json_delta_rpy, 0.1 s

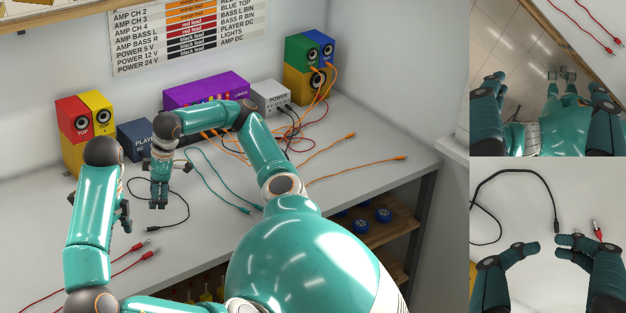R 445 -219 80, 16 8 -98, -47 88 0, 20, tips 0 -19 130, 12 17 130, -12 18 131. L 372 167 258, 0 0 -100, 0 -100 0, 126, tips 0 75 145, 12 -74 147, -12 -74 147. Base. Camera -162 1151 1231, 23 -80 -56, -96 -28 2

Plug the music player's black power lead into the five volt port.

{"right": {"position": {"x": -1.1, "y": 4.0, "z": -0.6}, "rotation": {"roll": -0.1, "pitch": -0.2, "yaw": 1.2}, "grip": 0.16}}
